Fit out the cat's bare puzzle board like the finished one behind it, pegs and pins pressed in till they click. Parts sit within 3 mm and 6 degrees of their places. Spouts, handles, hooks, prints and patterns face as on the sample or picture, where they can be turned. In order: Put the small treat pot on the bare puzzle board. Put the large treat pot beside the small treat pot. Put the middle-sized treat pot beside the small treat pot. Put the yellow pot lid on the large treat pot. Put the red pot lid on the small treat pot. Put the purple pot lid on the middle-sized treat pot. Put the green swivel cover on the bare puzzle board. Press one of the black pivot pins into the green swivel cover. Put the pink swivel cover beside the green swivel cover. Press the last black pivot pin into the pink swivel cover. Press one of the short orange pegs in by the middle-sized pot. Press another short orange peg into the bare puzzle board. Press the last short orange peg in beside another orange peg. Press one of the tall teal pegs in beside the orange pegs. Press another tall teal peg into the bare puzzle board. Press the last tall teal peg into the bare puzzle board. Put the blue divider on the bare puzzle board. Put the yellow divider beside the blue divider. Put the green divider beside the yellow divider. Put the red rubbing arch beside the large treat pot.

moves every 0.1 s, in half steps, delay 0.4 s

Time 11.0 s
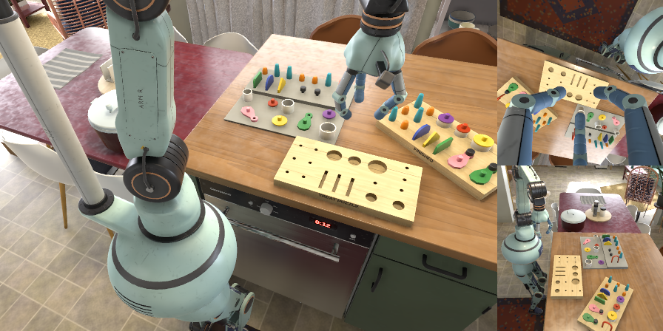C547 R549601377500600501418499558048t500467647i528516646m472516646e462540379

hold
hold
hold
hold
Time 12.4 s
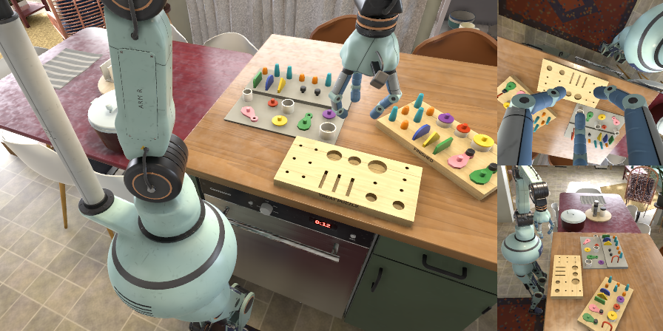C547 R548603381499600500418499558048t500467647i528516646m472516646e460540380

R462546589
R463544587
R463546587
R464544585
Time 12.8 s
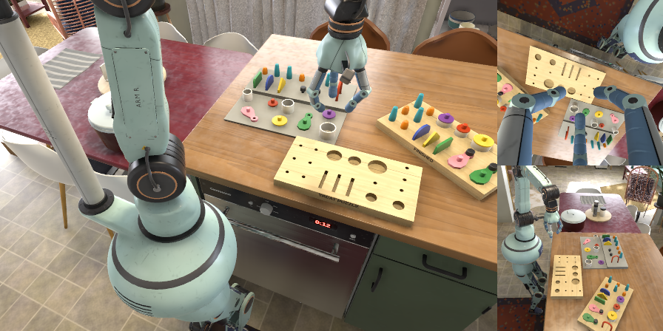C547 R540612398500600500419500558048t500467647i528516646m472516646e455539381

R464546589
R464546589
R462544589
R463544587
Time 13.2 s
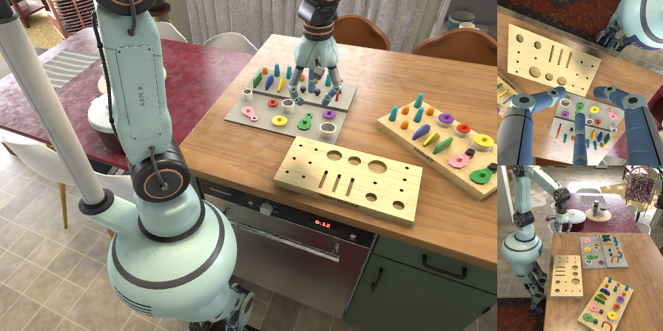C547 R532622418500600499418500558048t500467647i528516646m472516646e454539383

R463544587
R465546588
R464546589
R465544588
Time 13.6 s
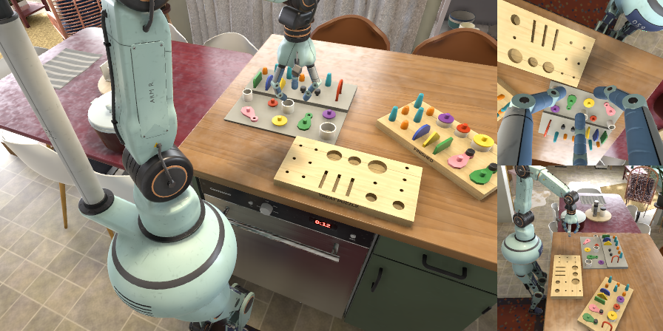C547 R524632437500600499419500558048t500467647i528516646m472516646e457540388

R464544589
R465544588
R465544588
R464546589
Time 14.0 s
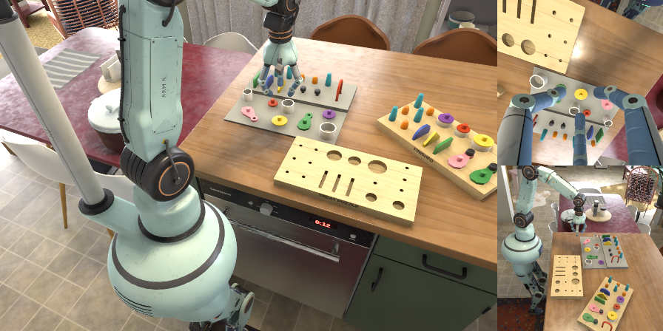C547 R515642457500600499419500558048t500467647i528516646m472516646e462543397

R464546589
R464544589
R464544589
R466544586
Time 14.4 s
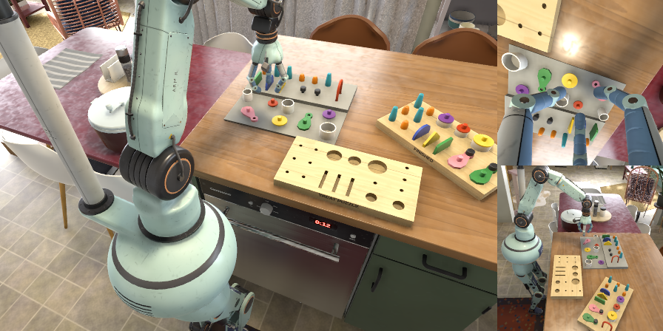C547 R507652476500600499419500558048t500467647i528516646m472516646e466548410

R466546586
R472540573
R478536558500500500500
R485528539
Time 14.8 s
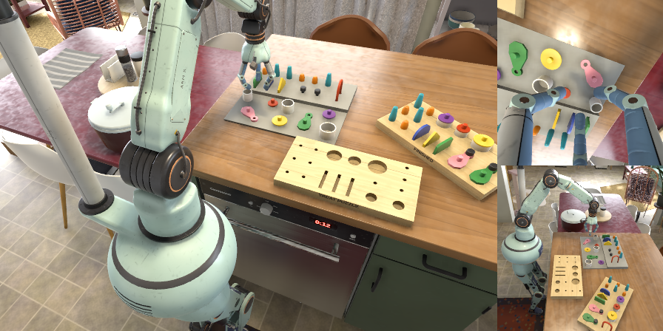C547 R499662495500600499419500558048t500467647i528516646m472516646e468557425

R491522522
R496512509
R499504502
hold
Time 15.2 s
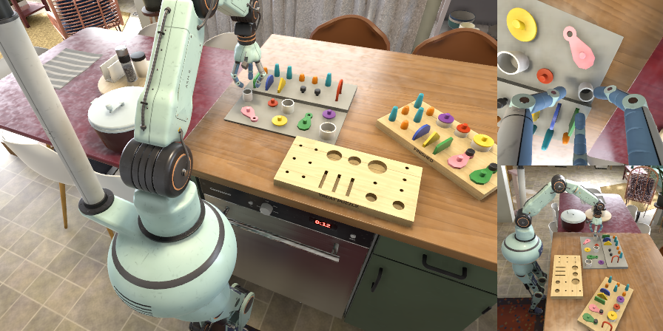C547 R492671511500600498419501558048t500467647i528516646m472516646e467567439

hold
R497514501
R494528504
R495534502
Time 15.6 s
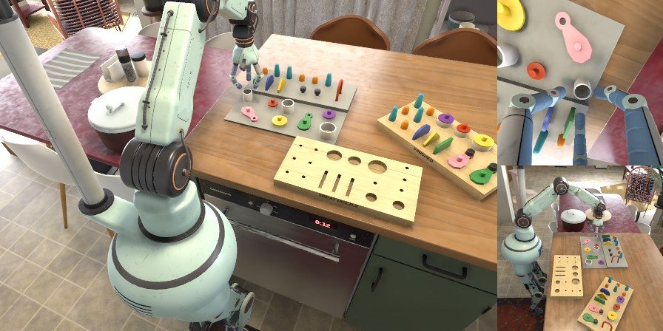C547 R491675514500600499419501558048t500467647i528516646m472516646e467570441

R498532499
R500532500
R500530500502500501500
R500518500
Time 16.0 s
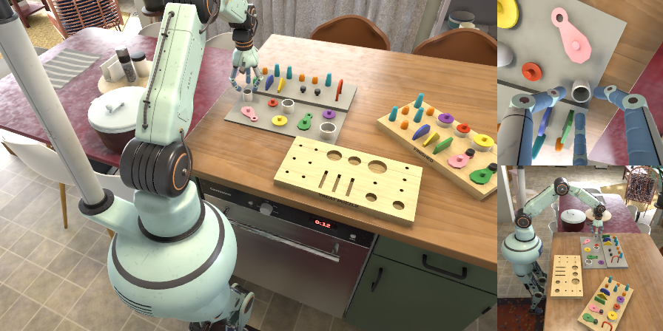C547 R490678515500600499419501558048t500467647i528516646m472516646e467572442

hold
R500500500
hold
Rt500506500i496497500m504498500
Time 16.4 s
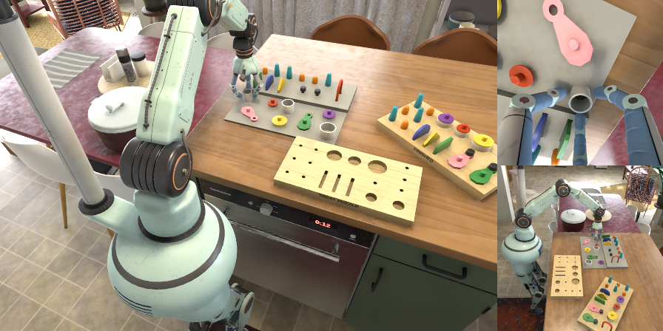C547 R490685515499600499419500558048t500467647i528516646m472516646e468574445

Rt500502500i499499500m501499500
Rt500504499i494497499m506497499
Rt500505500i496498500m504498500
Rt500504500
Rt500504501i497498501m503498501
Rt500504500i497498500m503498500
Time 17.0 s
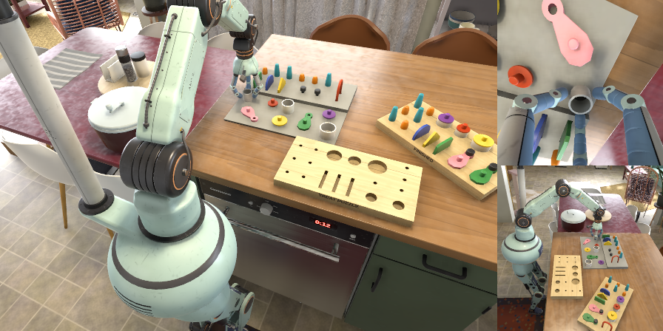C547 R490685515499600500419500558043t500471647i526514646m474515646e468574445

Rt500502499i498499499m502499499
Rt500505498i494496497m506496497
Rt500505497i492496496m507496496
Ri493496497m507496497
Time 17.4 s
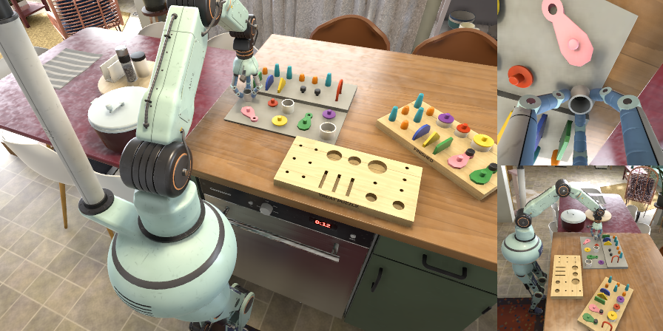C547 R490685515499600500419500558034t500475647i522512647m478513647e468574445

R500498500
R500494500m506497498
R504480497
R509468491
R522462473500502500500
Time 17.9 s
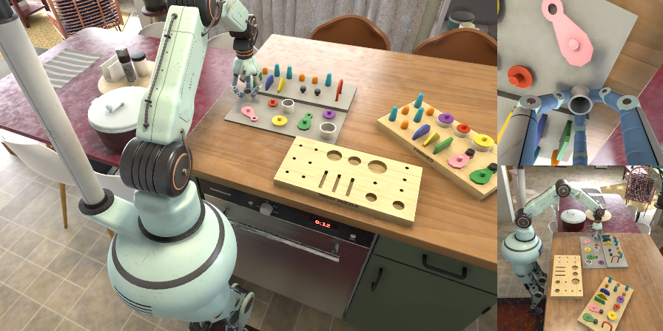C547 R490685515499600500419500558031t500476646i521512646m479512646e468574445

R538462454500506500500
R554470437500514500500
R564478425498520499500
R569484420498526499500
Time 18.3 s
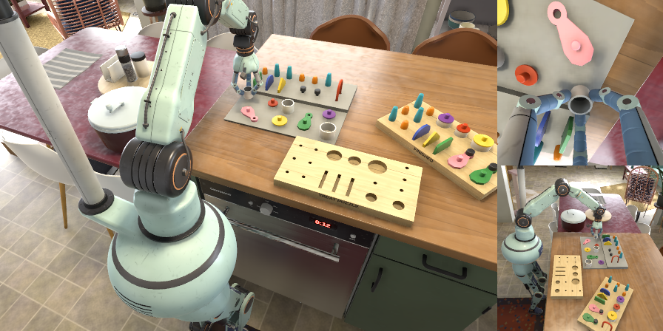C547 R491681514500600500419500558031t500476646i521512646m479512646e468572443

R570490419500530500500
R569492420500532500500
R569492420498530499500
R568494422498530499500
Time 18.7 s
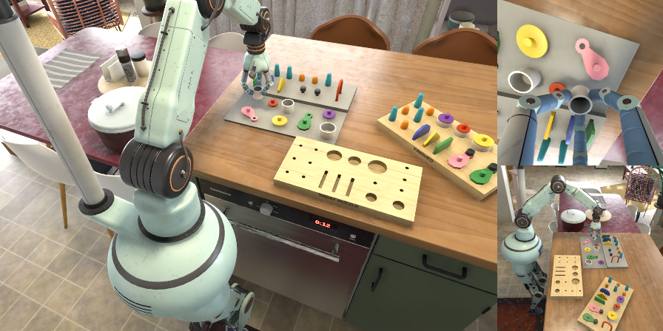C547 R502675501500600500424500566031t500476646i521512646m479512646e472564434

R569494420498532499500
R572492420498532499500
R572492420500532500500
R569494420500532500500
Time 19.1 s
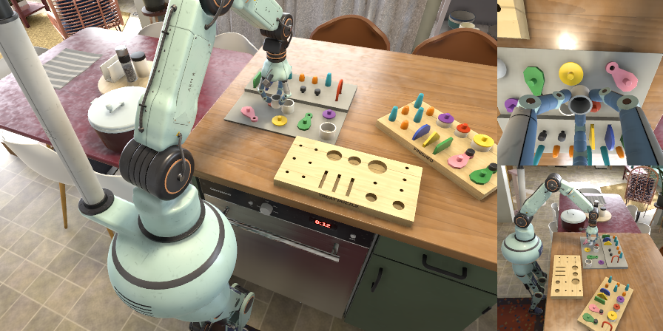C547 R517672484500600500441500581031t500476646i521512646m479512646e477559424

R568494422498532499500
R569492420498532499500
R571492421498530499500
R572494420498530499500
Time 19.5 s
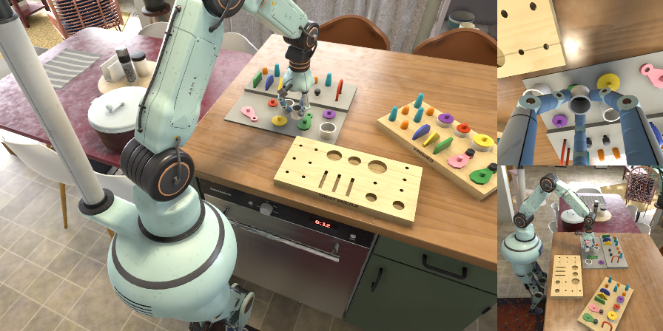C547 R533671466499600500463499593031t500476646i521512646m479512646e482557415

R570496419498530499500
R569500420500526500500
R567508424500522500500m506496498
R556518437498514499500
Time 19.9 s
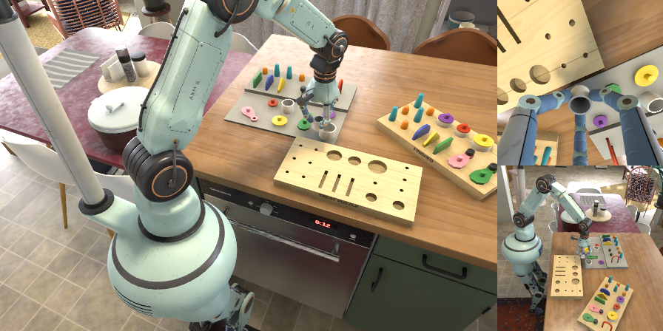C547 R548669449499600500486500599031t500476646i521512646m479512646e488556408

R544524453498508499500
R525528472
R511528487
R504516497
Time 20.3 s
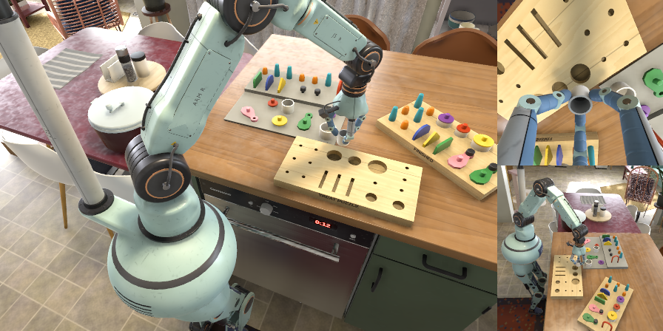C547 R563670431499600501506500600031t500476646i521512646m479512646e496559402

hold
hold
hold
R497506501501500498500
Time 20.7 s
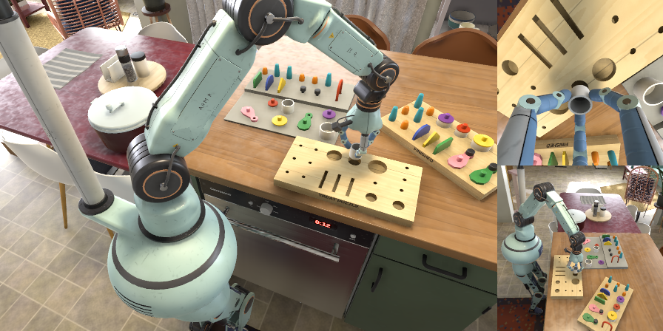C547 R570675424499600500510500600031t500476646i521512646m479512646e502562400

R497512501502500496500
R498514499
R500514500501500498500
R500514500
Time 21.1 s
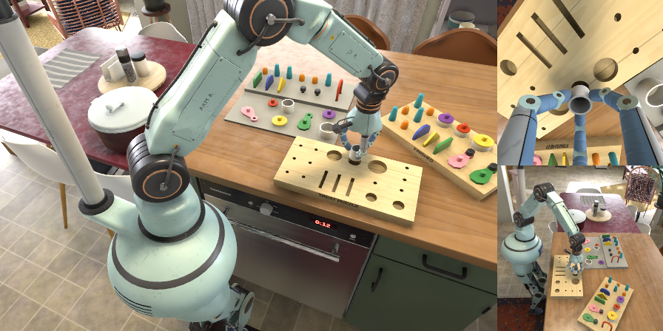C547 R570676424499600500510500600031t500476646i521512646m479512646e502563400

R500514500
R500514500
R500516500
R500516500
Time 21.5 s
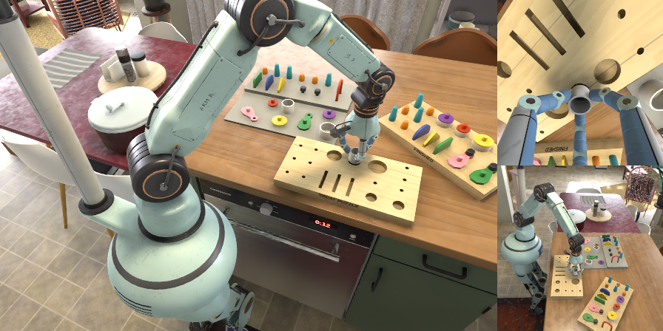C547 R570679424501600501510499600031t500476646i521512646m479512646e503563400

R500512500
hold
hold
hold
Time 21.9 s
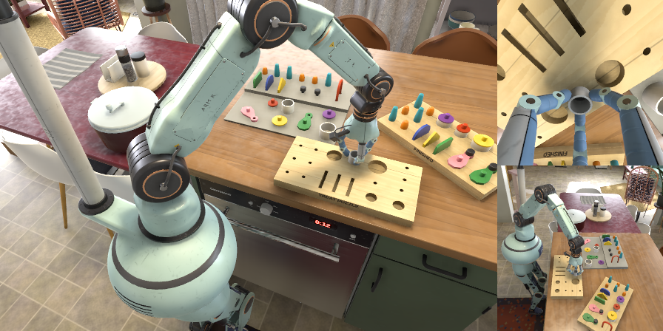C547 R570683424501600501510499600031t500476646i521512646m479512646e504564401

Rt500502500i497498499m503498499
Rt500500499i499500500m501500500
Rt500498500i502501500m498501500
Rt500496500i504502500m496502500
Rt500489500i510506500m490506500
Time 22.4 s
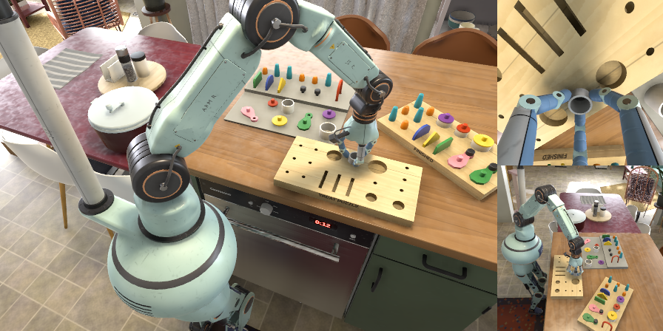C547 R570684424501600501510499600031t500476646i521512646m479512646e505565401

Rt500486500i512507500m488507500
hold
Rt500495500i505503500
hold
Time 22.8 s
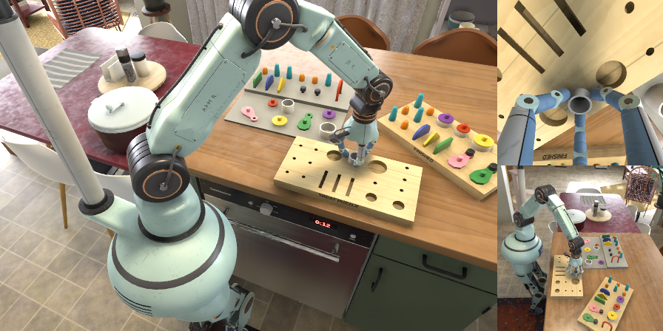C547 R570684424501600501510499600038t500472646i523513646m476513646e504565401

Rt500499501
R500492500
R500478500
R496466512
R486460533
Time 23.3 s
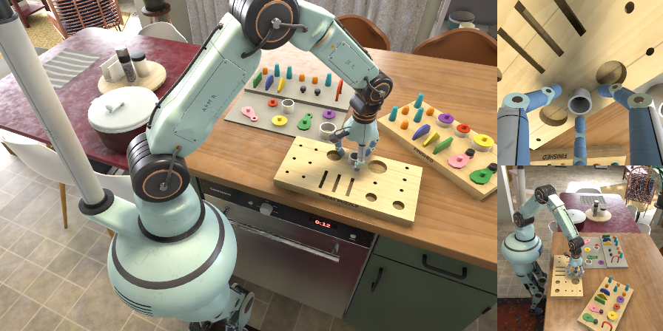C547 R570684424501600501510499600063t500460646i534520646m465520646e504565401

R475466559
R469480580499500502500
R464490594
R463498596499500502500
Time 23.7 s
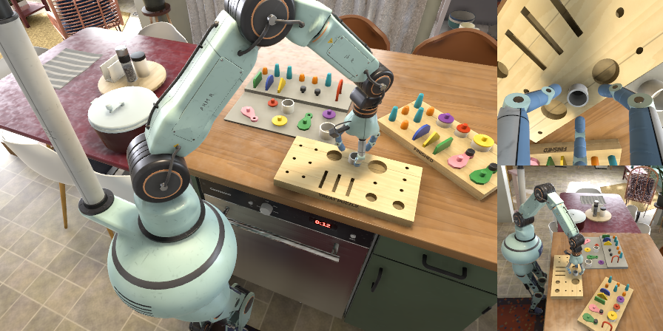C547 R569678426501600501510499600064t500459647i534520646m465520646e503563401

R465504588
R470510574501500503500
R480516553
R490522529
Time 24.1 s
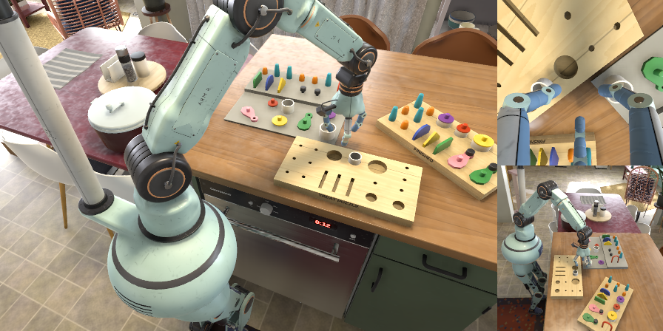C547 R562674443501600500510500600064t500459647i534520646m465520646e498562407

R496520512
hold
hold
hold
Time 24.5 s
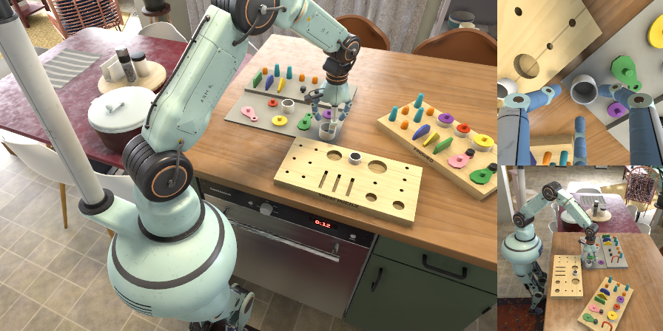C547 R556677458500600500510501600064t500459647i534520646m465520646e496565415

R500512500
R500526500
R500530500
R498526499
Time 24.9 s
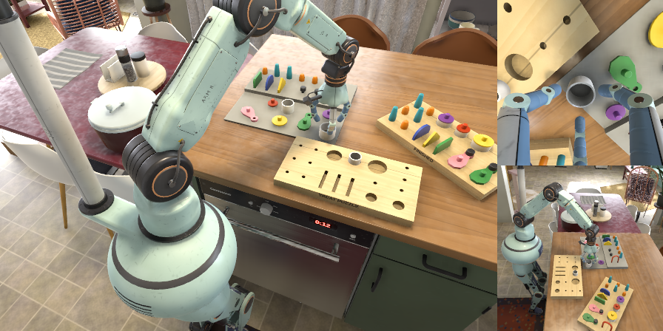C547 R556679459499600500510500600064t500459647i534520646m465520646e497566416

R498514499
hold
R500500500
hold
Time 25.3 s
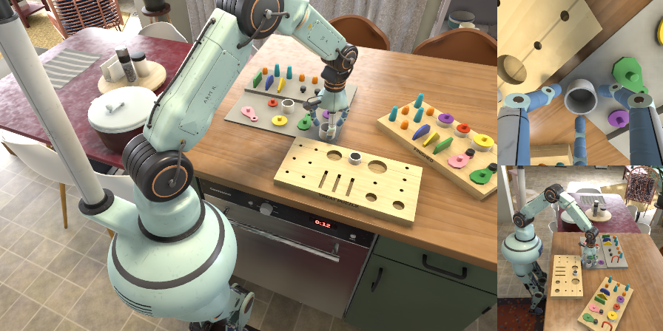C547 R556684459499600500510500600064t500459647i534520646m465520646e498568417

Rt500506500i495498501m505497501
Rt500502500i498499500m502499500
Rt500506499i493496499m507496499
Rt500505500i496497500m505497500
Rt500505500
Rt500504500i500500501m500500501
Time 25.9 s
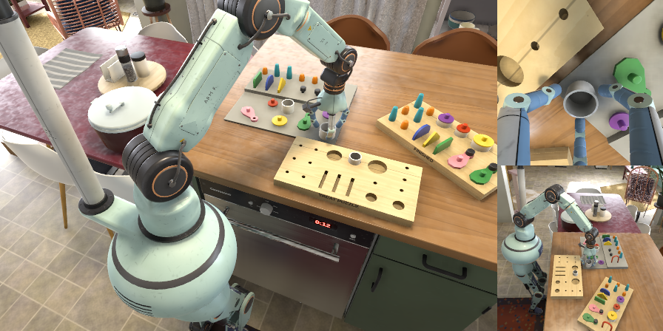C547 R555685459500600500510500600062t500461647i533519646m466519647e499569418

Rt500502499i497499499m503499499
Rt500504498i492496497m508496497
Rt500505498i491495497m509495497
R500498500
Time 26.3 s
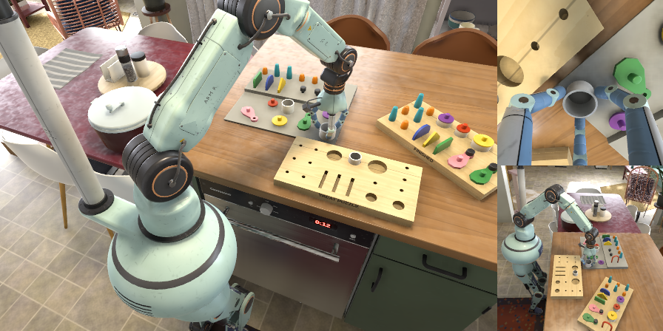C547 R555685459500600500510500600050t500467647i529516646m471516647e499569418

R500494500i493496498
R502480496
R506466492500502500500
R521456472500508500500
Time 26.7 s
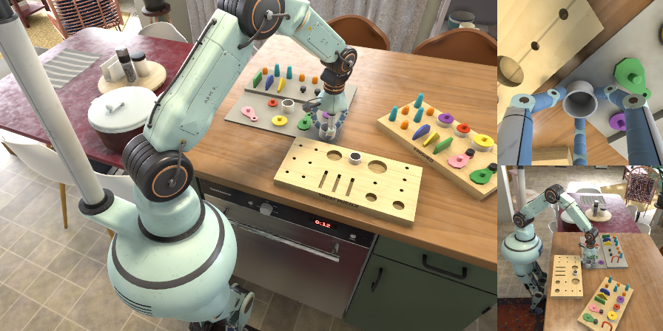C547 R555685459499600500510500600047t500468646i528516646m472515646e499569418

R535454448500516500500
R548458430500524500500
R557466417500532500500
R562474412500534500500
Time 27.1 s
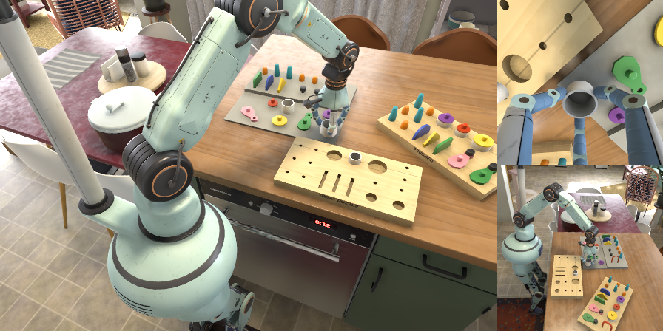C547 R556680457500600500511500599047t500468646i528515646m473515646e498567416

R563480411498534499500
R563490411498534499500
R560502416500532500500
R551520429500526500500
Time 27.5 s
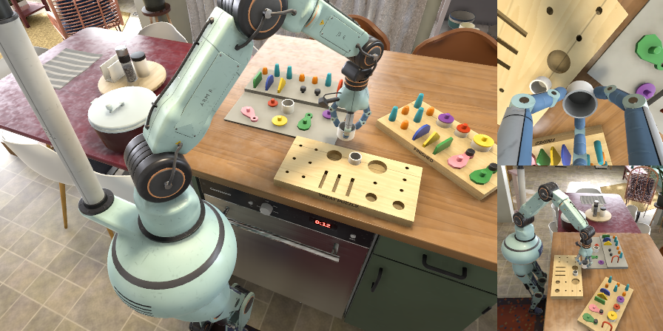C547 R567671441499600501531500595047t500468646i528515646m473515646e499564408

R538536447498518499500
R521540472
R507534490
R501518498500502500500
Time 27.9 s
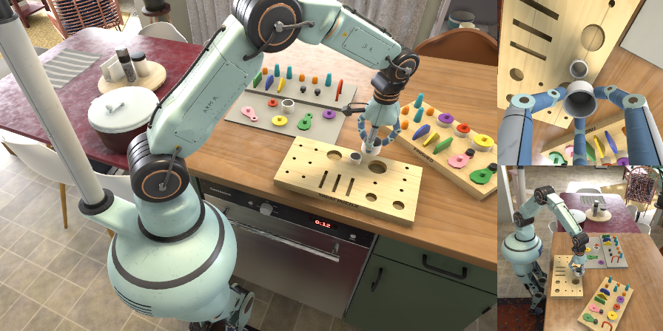C547 R581670422499600501553500585047t500468646i528515646m473515646e506566399

hold
hold
R497504501499500497500
R499508502
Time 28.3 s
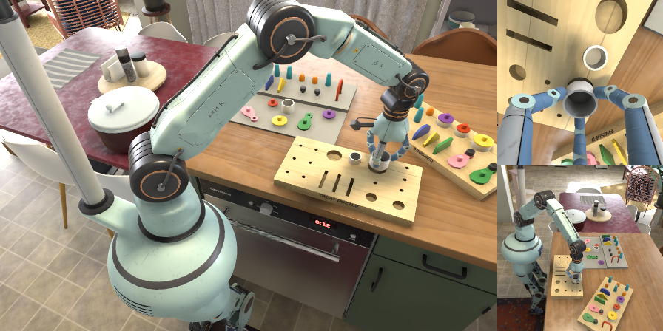C547 R585678417499600500558500582047t500468646i528515646m473515646e511570397

R500512500501500498500
R500514500
R500516500
R500516500
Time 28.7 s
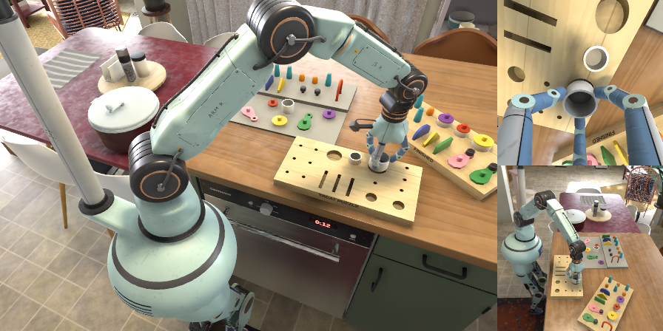C547 R585679417500600500558500581047t500468646i528515646m473515646e512570397

R500514500
R500510500
hold
R500502500
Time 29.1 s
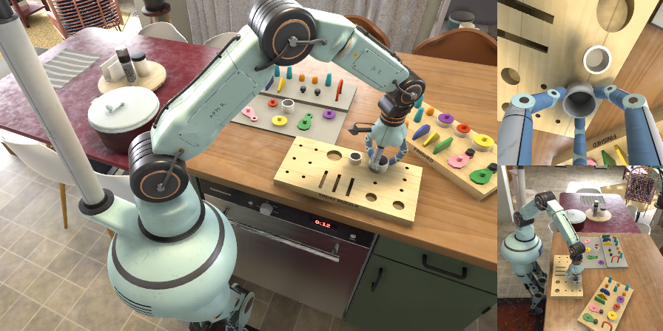C547 R585682417501600500558499581047t500468646i528515646m473515646e512571398

hold
hold
Rt500503499i494498498m506497498
Rt500501500i498499500m502499500
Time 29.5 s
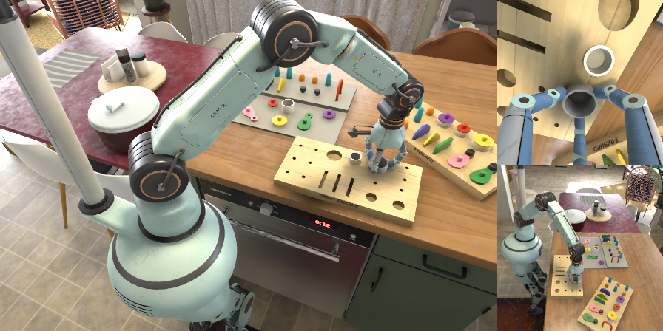C547 R585684417501600500558499581047t500468646i528515646m473515646e513572398

Rt500499500i501500500m499501500
Rt500497500i503502500m497502500
Rt500496500i504502500m496502500
hold
Rt500497500i502502500m497502500
hold
R500498500i501501500
R500484500
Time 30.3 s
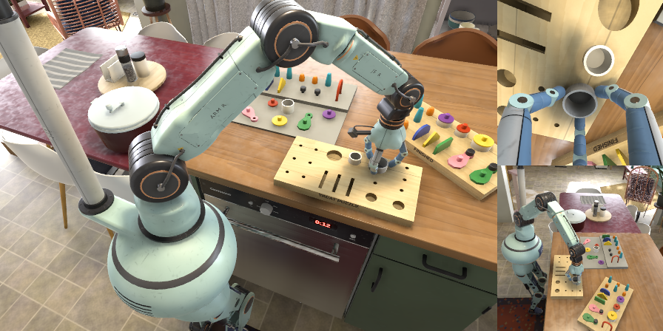C547 R585684417501600500558499581053t500465646i531517646m470517646e513572398

R496468503
R485454517500498500500
R472450538500494500500
R454460560500486500500
R441476578500478500500
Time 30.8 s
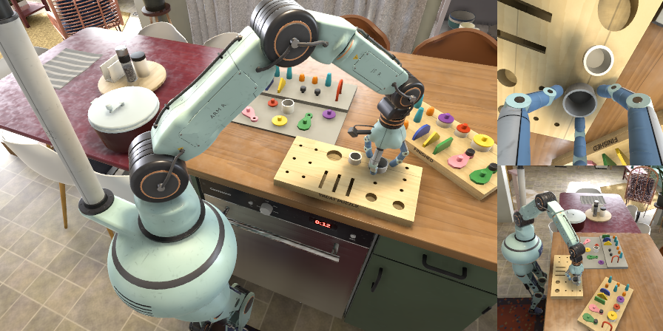C547 R585682417501600500558499581059t500462646i533519646m467519646e513572398

R435488586499472502500
R436494587499470502500
R436496587499468502500
R436498584499468502500
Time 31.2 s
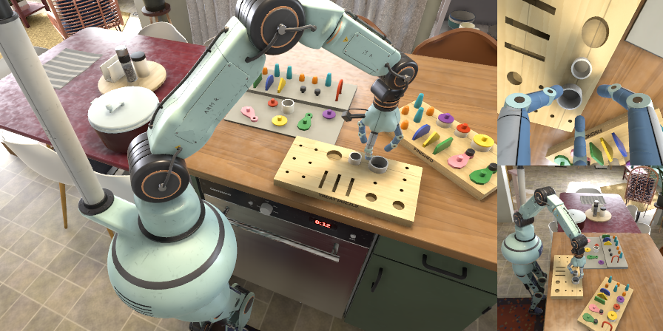C547 R579673424501600500554499584060t500462646i533519646m467519646e506566400

R434500588502466501500
R435498586502466501500
R435498586501468503500
R436500589499468502500
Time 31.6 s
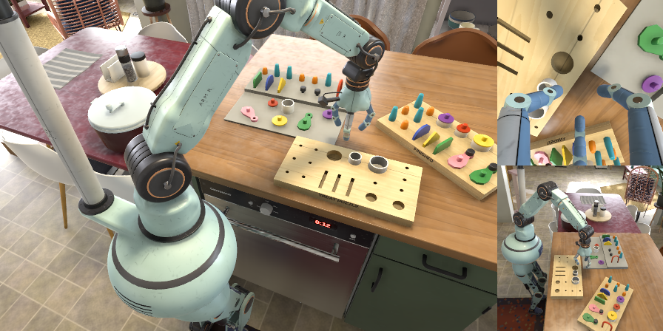C547 R565671443501600499534500594060t500462646i533519646m467519646e498562408

R436500589500466500500
R434500588502466501500
R435506586501470503500
R438512583501474503500
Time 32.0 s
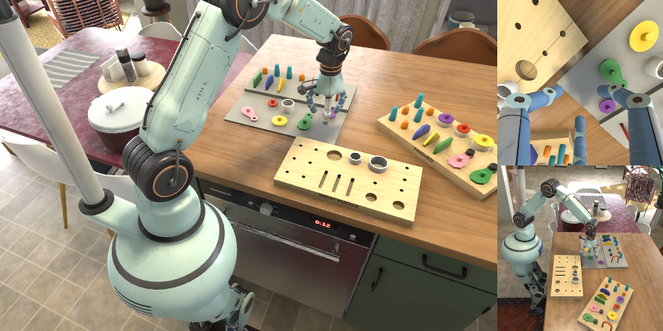C547 R550670462500600500509500600060t500462646i533519646m467519646e491562415

R448522572502482501500
R460530554500490500500
R477532533
R491528513502498501500
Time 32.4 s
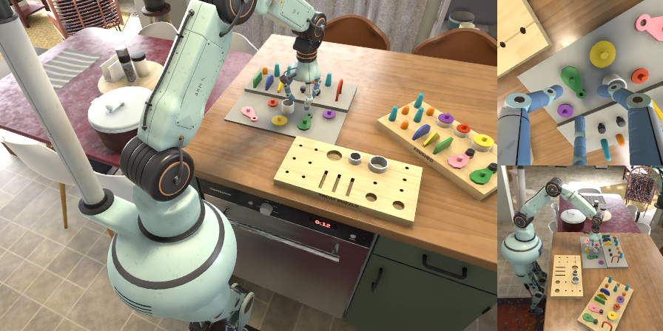C547 R536671481500600499485501599060t500462646i533519646m467519646e486564424

R498516504
R498506499
hold
R500500500
